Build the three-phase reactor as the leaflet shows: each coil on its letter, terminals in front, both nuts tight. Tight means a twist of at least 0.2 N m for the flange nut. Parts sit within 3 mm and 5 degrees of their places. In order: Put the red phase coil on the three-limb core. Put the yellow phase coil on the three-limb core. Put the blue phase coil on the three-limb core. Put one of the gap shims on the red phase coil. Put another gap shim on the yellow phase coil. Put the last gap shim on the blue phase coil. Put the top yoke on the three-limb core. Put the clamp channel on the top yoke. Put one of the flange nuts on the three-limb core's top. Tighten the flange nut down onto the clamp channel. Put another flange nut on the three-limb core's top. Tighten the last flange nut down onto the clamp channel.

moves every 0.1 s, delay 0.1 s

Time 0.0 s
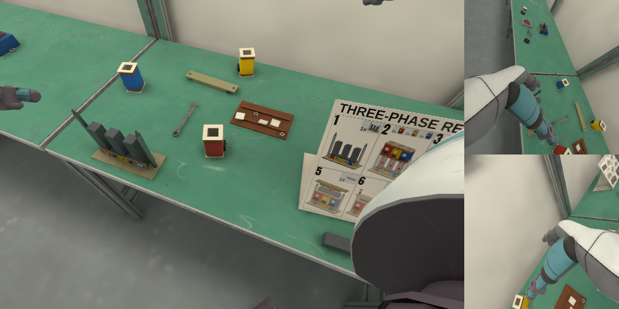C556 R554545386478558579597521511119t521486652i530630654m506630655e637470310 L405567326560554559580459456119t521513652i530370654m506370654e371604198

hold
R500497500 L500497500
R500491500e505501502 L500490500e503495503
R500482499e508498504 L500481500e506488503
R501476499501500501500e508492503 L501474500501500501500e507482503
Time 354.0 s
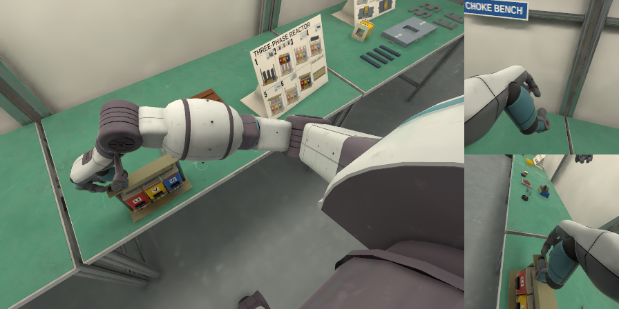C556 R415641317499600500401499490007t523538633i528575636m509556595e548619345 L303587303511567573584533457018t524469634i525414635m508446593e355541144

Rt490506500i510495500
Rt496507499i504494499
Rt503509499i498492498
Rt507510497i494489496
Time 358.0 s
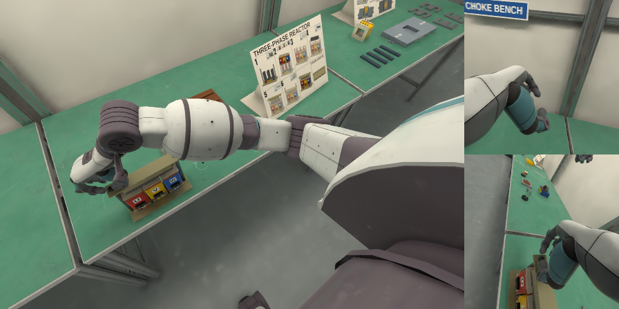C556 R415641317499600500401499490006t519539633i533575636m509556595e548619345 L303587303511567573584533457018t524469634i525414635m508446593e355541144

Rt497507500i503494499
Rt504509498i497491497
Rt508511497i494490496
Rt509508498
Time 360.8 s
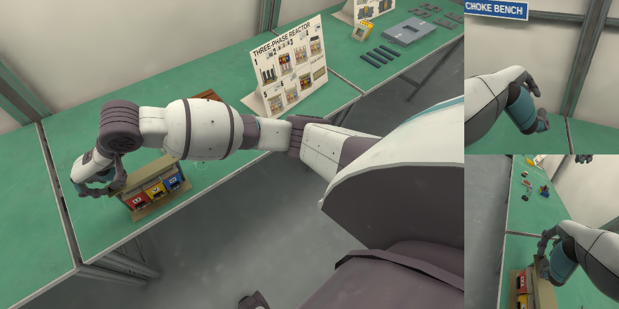C556 R415641317499600500401499489000t518545634i535566636m509556595e548619345 L303587303511567573584533457018t524469634i525414635m508446593e355541144

Rt507507496
Ri498494496
Rt506508496i498494496
hold
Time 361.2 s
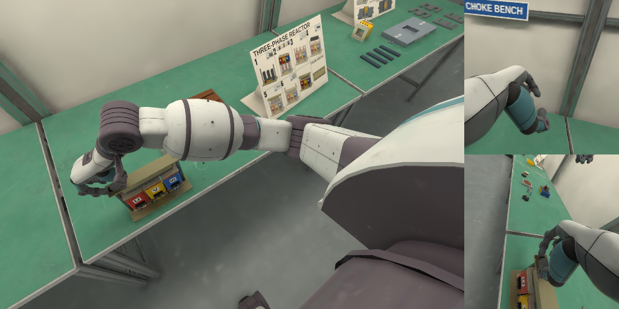C556 R415641317499600500401499489000t520544634i532568636m509556595e548619346 L303587303511567573584533457018t524469634i525414635m508446593e355541144

Rt499497500i500504500
Rt498495500i502507500
Rt497495500
Rt496498500i504503500
Rt494501500i505498500
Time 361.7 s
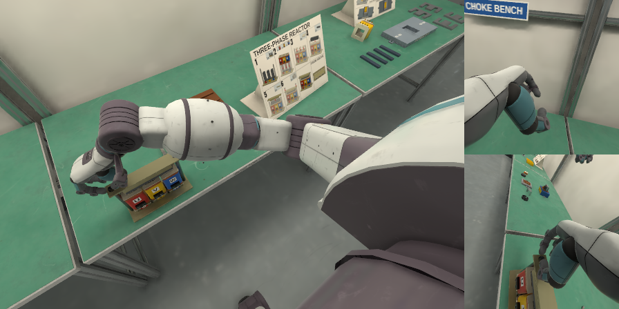C556 R415641317499600500401499490004t519540634i533573636m509556595e548619345 L303587303511567573584533457018t524469634i525414635m508446593e355541144

Rt494503500i506496500
Rt496504500i504496500
Rt501506499i499494499
Rt506509498i495491497
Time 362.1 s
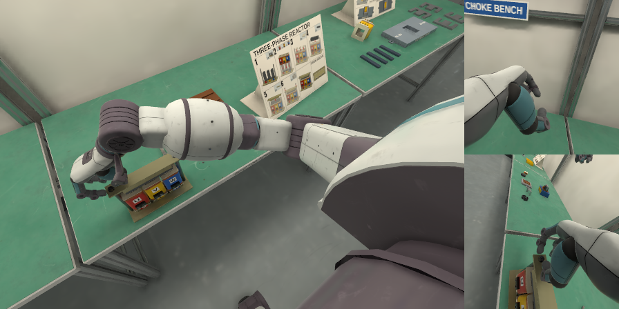C556 R415641318499600500401499490001t512542634i539571636m509556595e548619345 L303587303511567573584533457018t524469634i525414635m508446593e355541144

Rt508511497i493489496
Rt508508498i495493497
hold
Rt507507497i497494496
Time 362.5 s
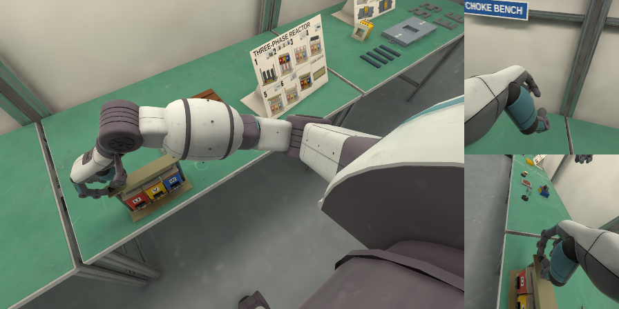C556 R415641317499600499401499490000t515546634i535566636m509556595e548619345 L303587303511567573584533457018t524469634i525414635m508446593e355541144

Ri498494496
hold
hold
Ri497494495
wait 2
Rt503508496
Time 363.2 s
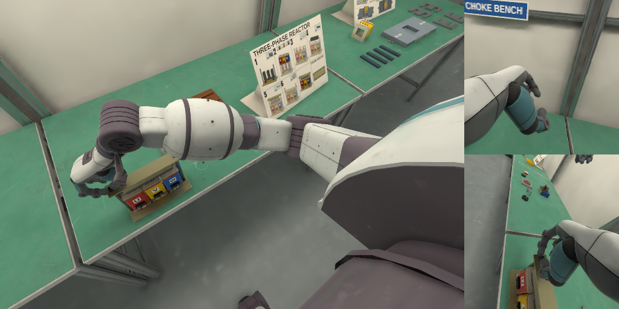C556 R415641317499600500401499489000t518545634i534567636m509556595e548619345 L303587303511567573584533457018t524469634i525414635m508446593e355541144

Rt499503498i500499498
Rt495498499i503504499
Rt495496500i503505500
Rt499495500i500506501
Rt505494500i495505501
Rt509495500i492504500
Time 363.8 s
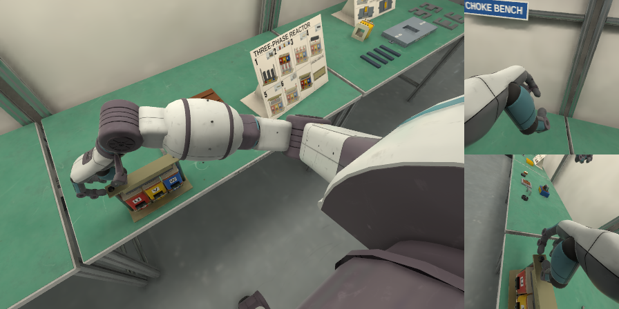C556 R415641317499600499401499490002t514542634i536572636m509556595e548619345 L303587303511567573584533457018t524469634i525414635m508446593e355541144

Rt501500500i499500500
Rt499501500i501500500m500499499
Rt503501500i498503500m500498498
Rt506499499i494504499
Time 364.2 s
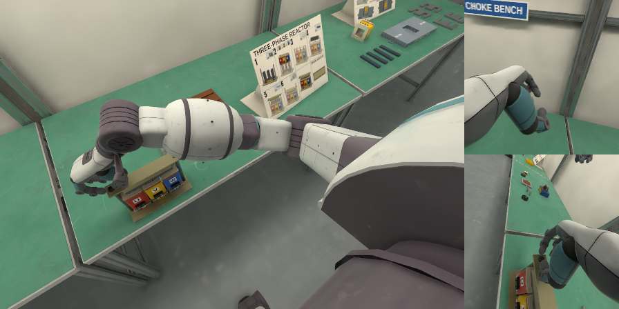C556 R415641317499600500401499490005t518540634i533574636m509556595e548619345 L303587303511567573584533457018t524469634i525414635m508446593e355541144

hold
R500497500t502500500i497500500
R500491500i499499500
R501488504500503500500
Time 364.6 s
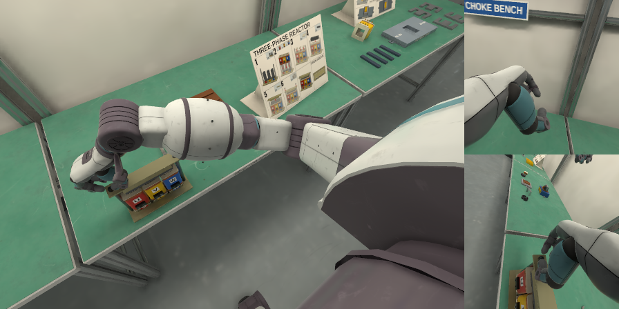C556 R415640317499600500401499490006t524539633i527577636m509555593e548619345 L303587303511567573584533457018t524469634i525414635m508446593e355541144

R503488510500509500500
R505490517500515500500
R507493523500519500500
R507496525501519500500
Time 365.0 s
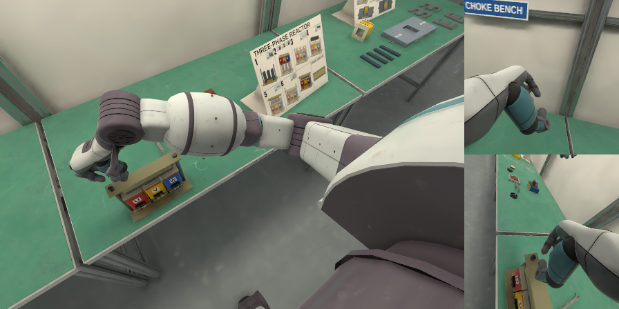C556 R417635323499600499400499506006t524539634i526577635m509555593e548618346 L303587303511567573584533457018t524469634i525414635m508446593e355541144

R506499521501514500500
R504500514501508499500
R502500507
R500500502500501500500
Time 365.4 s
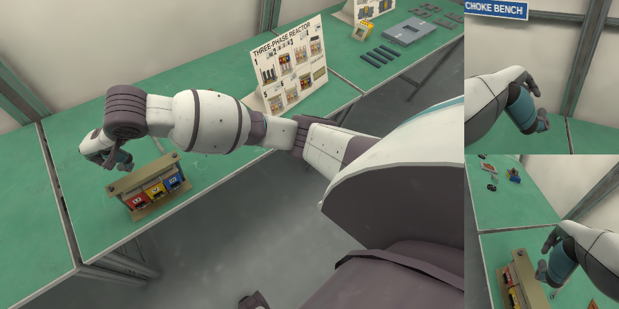C556 R419634331500600500403500524006t524539634i526577635m509555593e550619345 L303587303511567573584533457018t524469634i525414635m508446593e355541144

hold
hold
R499500494499496500500
R497501488497491501500
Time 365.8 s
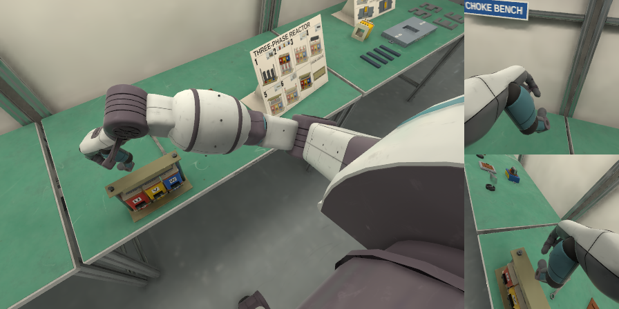C556 R419634331499600499403500523006t524539634i526577635m509555593e551619345 L303587303511567573584533457018t524469634i525414635m508446593e355541144

R495502484495484501500
R495503483493477500500
R495504482491473500500
R495506483490474500500
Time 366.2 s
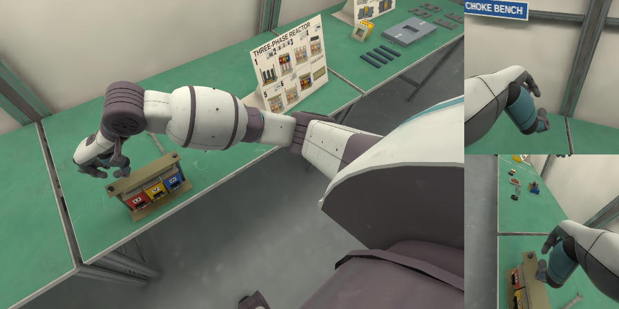C556 R417635323500600492400500496006t524539634i526577635m509555593e550618347 L303587303511567573584533457018t524469634i525414635m508446593e355541144

R495507486492479499500
R496508490494486499500
R498508494496493499500
R499509497498497500500
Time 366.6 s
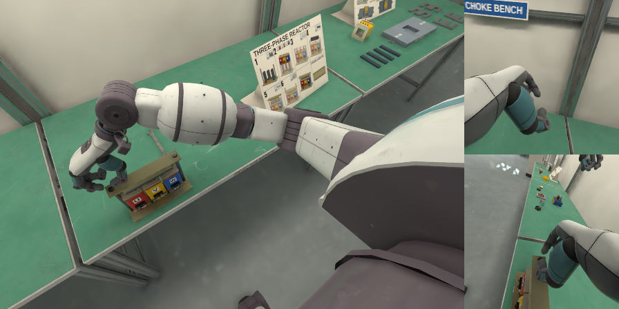C556 R416638317505598483405499469006t524539634i526577635m509555593e545616348 L303587303511567573584533457018t524469634i525414635m508446593e355541144

R500507499
R501506500500500500500
hold
hold
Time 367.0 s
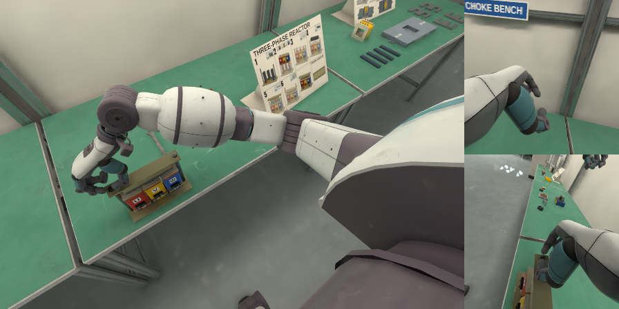C556 R415641317505598482405499468006t524539634i526577635m509555593e545617347 L303587303511567573584533457018t524469634i525414635m508446593e355541144

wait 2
R500501500
R500502500
R500503500
R500503500
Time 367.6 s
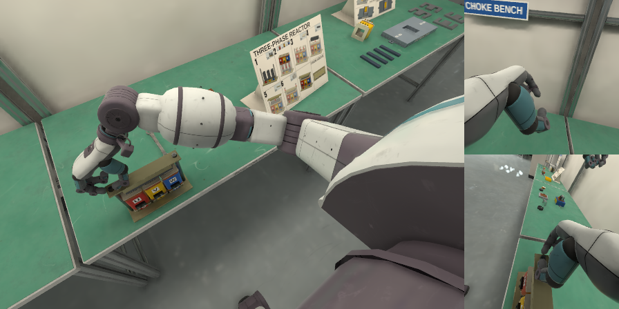C556 R415642317505598482405499468006t524539634i526577635m509555593e545617347 L303587303511567573584533457018t524469634i525414635m508446593e355541144

R500500500
hold
hold
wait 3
R499498500
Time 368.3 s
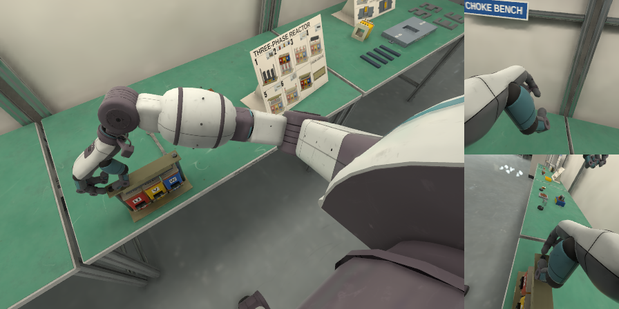C556 R415642317505598482405499468006t524540633i526577635m509555593e545617347 L303587303511567573584533457018t524469634i525414635m508446593e355541144

R499496501t500501500i500498500
R499496501t500505500i500495500
hold
Ri500495500
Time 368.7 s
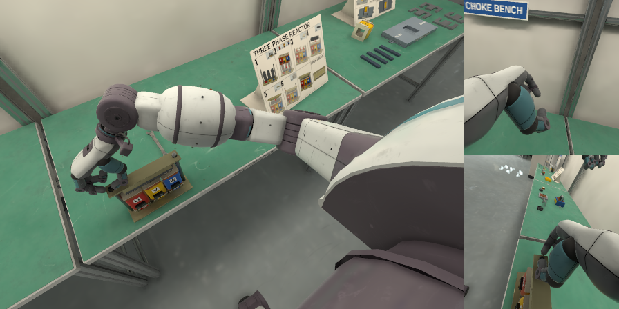C556 R415641317505598482405499468002t524542634i527574636m509555593e545617347 L303587303511567573584533457018t524469634i525414635m508446593e355541144

Rt500499499i500495500
Ri500495500
Rt500500499i500499499
Rt501508497i501494496m500500498
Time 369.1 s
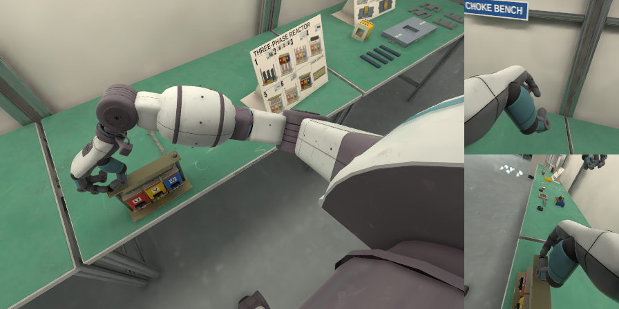C556 R415641317505598482405499468000t524541633i527569636m509555593e545617347 L303587303511567573584533457018t524469634i525414635m508446593e355541144

Rt502515494i502489493m500499496
R501500500t503519491i504484490
Rm500500496
Rt503519490i504482489m500500496
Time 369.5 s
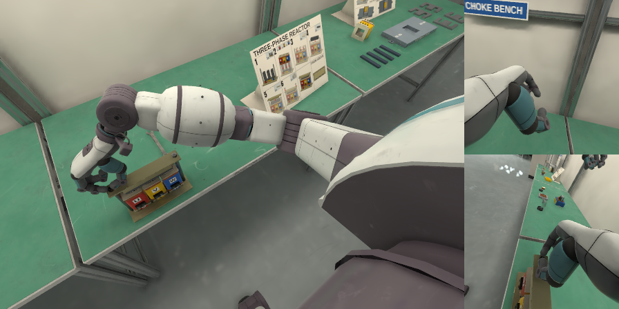C556 R415641317505598482405499468000t524543634i527570636m509554590e545617347 L303587303511567573584533457018t524469634i525414635m508446593e355541144

Rm500500496
Rm500500496
hold
Rm500500496
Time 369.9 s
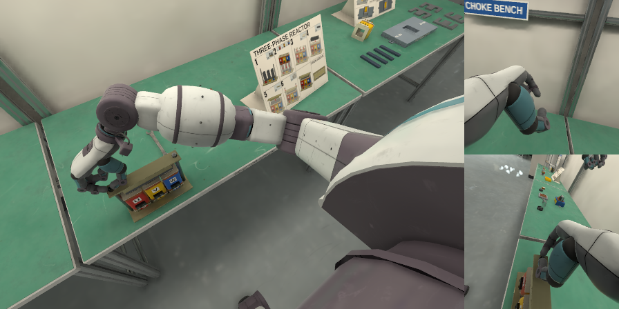C556 R415641317505598482405499468000t524543634i527570636m509554585e545617347 L303587303511567573584533457018t524469634i525414635m508446593e355541144

R501501501500501500500
R501502502500502500500m500500496
R502502503500505500500
R502502504500508500500
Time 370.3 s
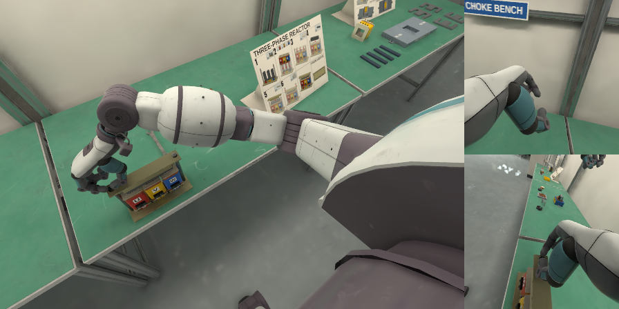C556 R415641317505598482405499470000t523543634i527570636m509554581e545617347 L303587303511567573584533457018t524469634i525414635m508446593e355541144

R503503505500511500500m500502498
R503503506500512500500
R503503506500511500500
R503503505500509500500
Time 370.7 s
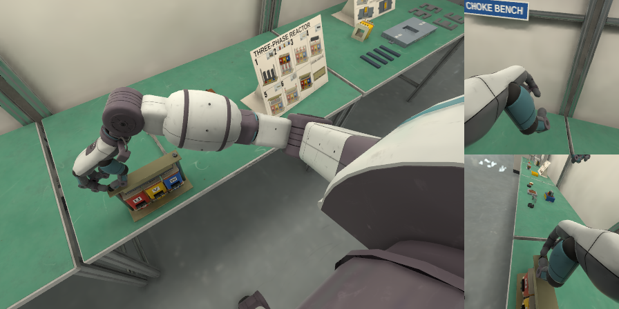C556 R416641318502598481401499485000t523543633i527571636m509556578e548619346 L303587303511567573584533457018t524469634i525414635m508446593e355541144

R503503505500506500500
hold
hold
R503503506501505500500
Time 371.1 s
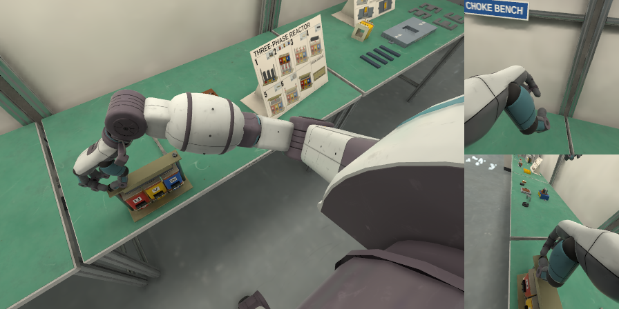C556 R416641318501598480400499492000t523544633i527571636m509556578e549620345 L303587303511567573584533457018t524469634i525414635m508446593e355541144

R504503506501510499500
R504503506500513499500
R504503505500513500500
R504503504500513500500
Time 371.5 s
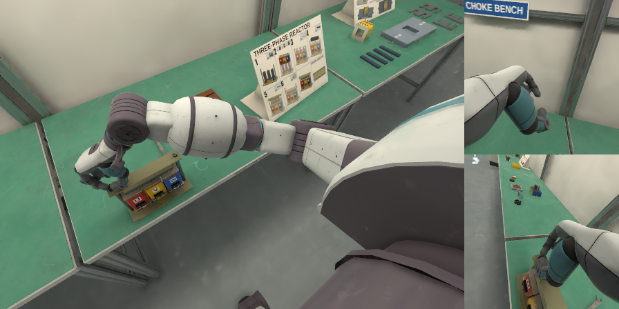C556 R416641318499598481400500505000t525544633i527571637m509556578e551622343 L303587303511567573584533457018t524469634i525414635m508446593e356541144

R504503503500512500500
hold
R503503502500503500500
hold
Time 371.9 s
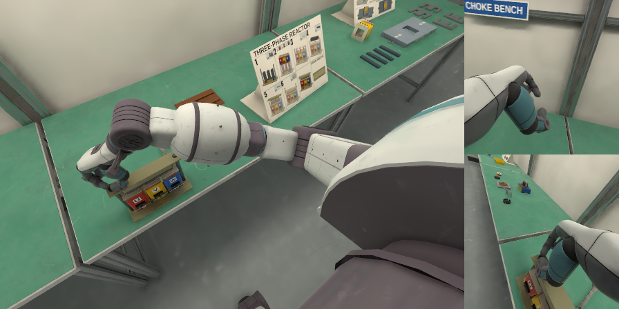C556 R416641318496598481402499518000t524544633i527572637m509556578e552624340 L303587303511567573584533457018t524469634i525414635m508446593e356541144

hold
R504503503501505499500
R504503504500511499500
R505503503500513500500
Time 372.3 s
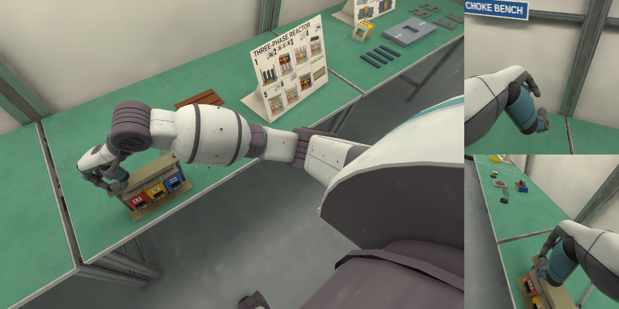C556 R416641319495598481403499523000t525544633i527572637m509556578e552625340 L303587303511567573584533457018t524469634i525414635m508446593e356541144

R505503502500513500500
R504503502500513499500
R504503501501513499500
R504503501501508500500
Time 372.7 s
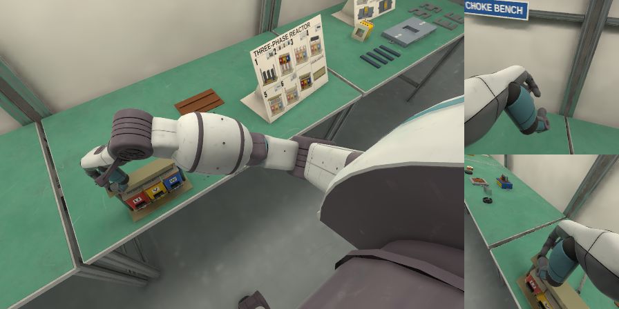C556 R417641319491598482409500541000t525544633i527571637m509556578e552629335 L303587303511567573584533457018t524469634i525414635m508446593e355541144

hold
hold
R503503501500506499500
R504503500500513499500
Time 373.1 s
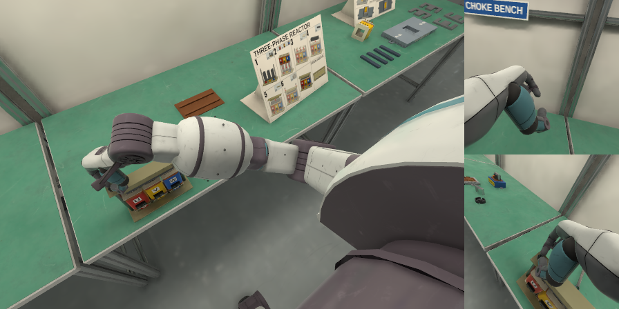C556 R417641319490598483411499547000t525545633i527572637m509556578e552630333 L303587303511567573584533457018t524469634i525414635m508446593e356541144

R504503500500516499500
R504503499500515499500e496509488
R503502498500515500500e494508488
R503502498501514500500t501516492
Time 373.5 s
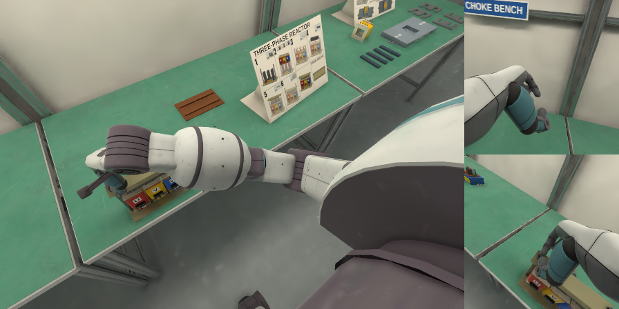C556 R418641319487598485424500565000t525545633i527571637m509556578e550634328 L303587303511567573584533457018t524469634i525414635m508446593e355541144

R503502498501509499500
hold
hold
R502503499
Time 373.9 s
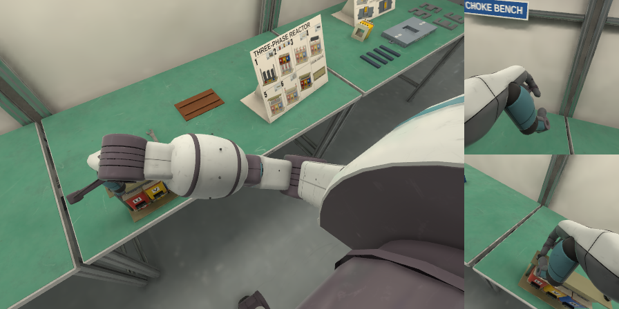C556 R418641319486598487432500573000t524546633i527571637m509556578e548637325 L303587303511567573584533457018t524469634i525414635m508446593e356541144

R502503499500501500500
R502503498500506500500
R502503498500510500500
R502503498500508500500
R502503498
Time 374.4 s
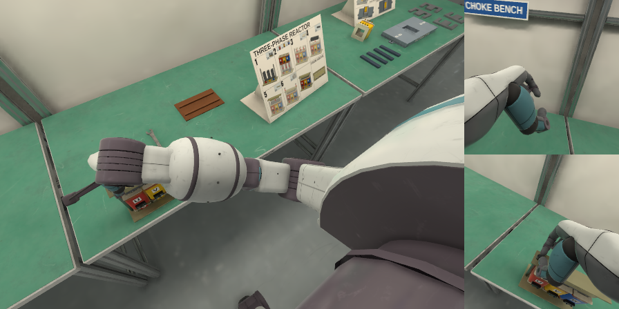C556 R418641318484598488438499578000t524546633i527571637m509556578e546638323 L303587303511567573584533457018t524469634i525414635m508446593e355541144

hold
hold
R497501498t501508496i502490495
R493500497t499500500i500499500
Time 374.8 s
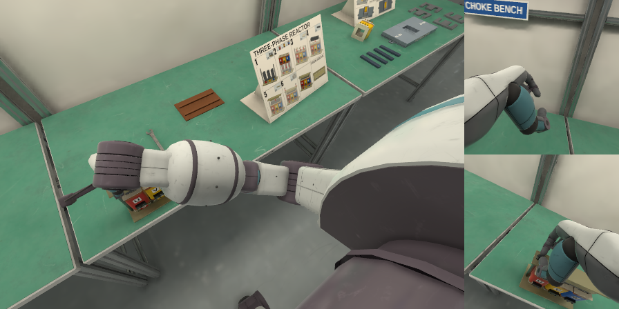C556 R418641318484598489440499580000t523546633i527571637m509556578e546639321 L303587303511567573584533457018t524469634i525414635m508446593e355541144

R493500497t500499500i500501500
Ri500502500
Rt502499500i500502500
Ri500502500
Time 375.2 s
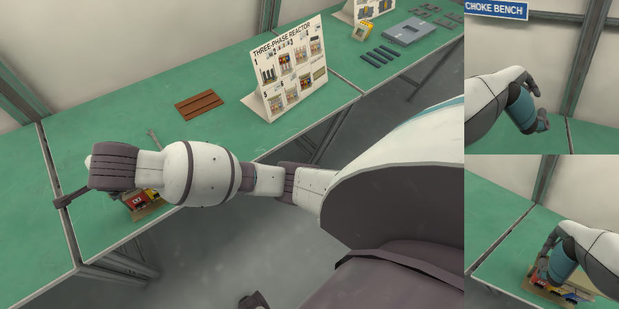C556 R416641318484598489440500580000t522543633i527572637m509556578e543639321 L303587303511567573584533457018t524469634i525414635m508446593e355541144

Rt501496500i499505500m500500501
Rt501495499i499505499m500499506
Rm500499507
Rt501499500i500501499m500500507
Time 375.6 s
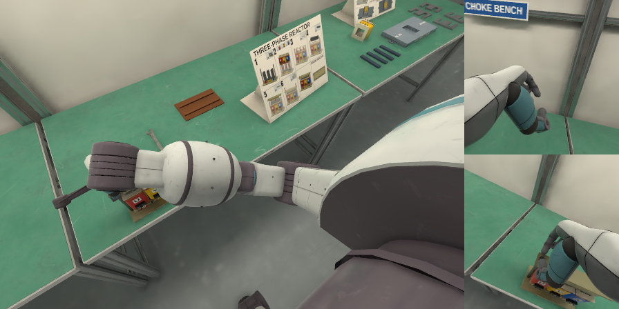C556 R416641318484598489440499580006t524539633i526577636m509555581e543639321 L303587303511567573584533457018t524469634i525414635m508446593e355541144

Rm499500507
Rm499500507
Rt500501500m500499506
hold
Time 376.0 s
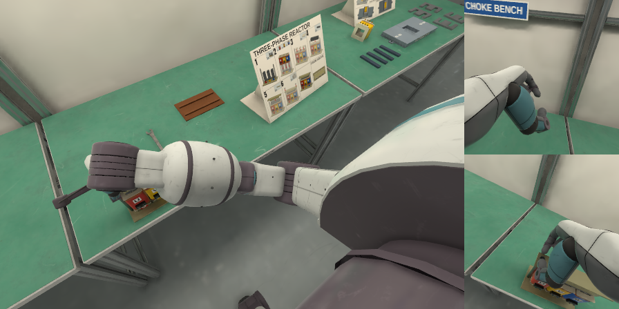C556 R416641318484598489440499580006t524539633i526577635m508555590e543639321 L303587303511567573584533457018t524469634i525414635m508446593e355541144

hold
R500496500
R500491500500499499500
R501488503501496498500
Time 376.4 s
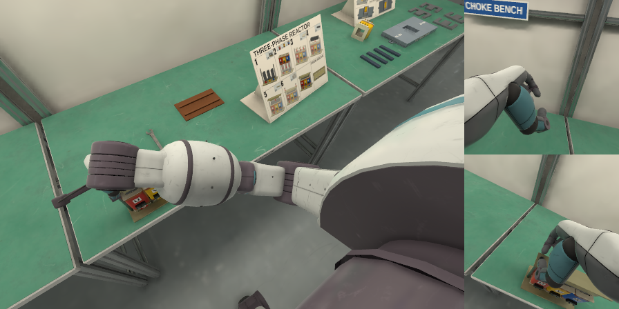C556 R416640318484598489440500580006t524540633i526577635m509554593e543639321 L303587303511567573584533457018t524469634i525414635m508446593e355541144

R503489507502492497500
R506491513504486495500e506483525
R508494516505482494500e511478530
R509496518506480494500e514478529
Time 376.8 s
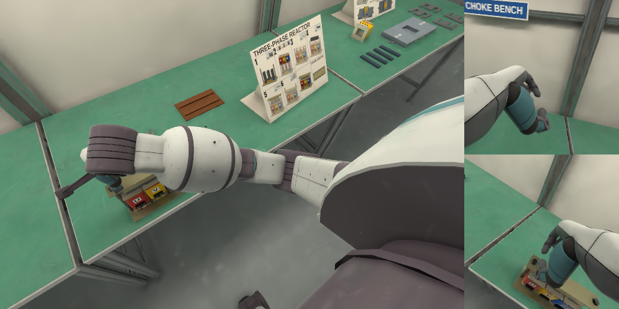C556 R418636322492599492428499570006t524540633i526577635m509554593e543634328 L303587303511567573584533457018t524469634i525414635m508446593e355541144

R509498517506481495500e515480525
R508499515505486496500
R507499512503491498500
R504499507
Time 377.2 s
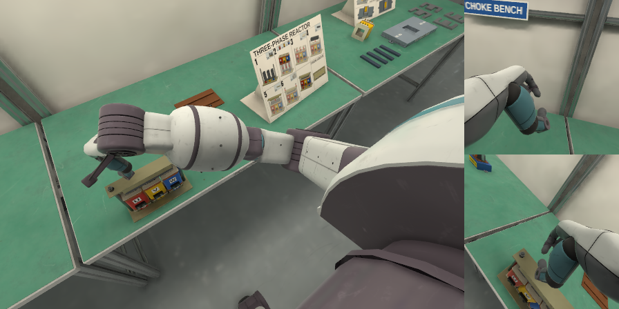C556 R422635329499600500414500550006t524540633i526577635m509554593e548626339 L303587303511567573584533457018t524469634i525414635m508446593e355541144

R501500503500499500500
hold
hold
R498501494498495501500
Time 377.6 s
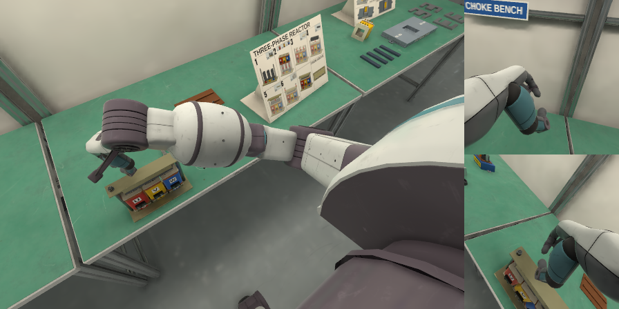C556 R422635330500600500412500548006t524540633i526577635m509554593e550624340 L303587303511567573584533457018t524469634i525414635m508446593e355541144

R495501489497489501500
R493502486495482502500
R491502485492476503500
R490504484491472502500
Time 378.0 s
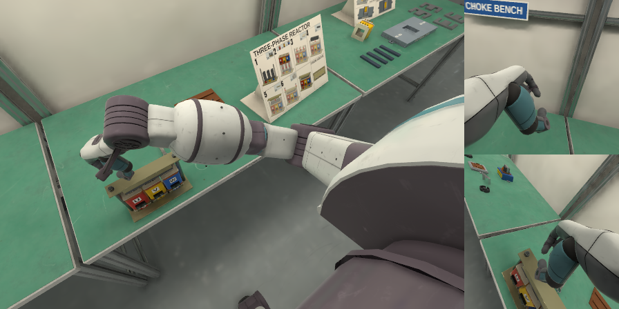C556 R420635325498600495404500529006t524540633i526577635m509554593e550623341 L303587303511567573584533457018t524469634i525414635m508446593e355541144

R490505484490471501500
R491506487491476501500
R493507490493483501500
R496508494496491500500
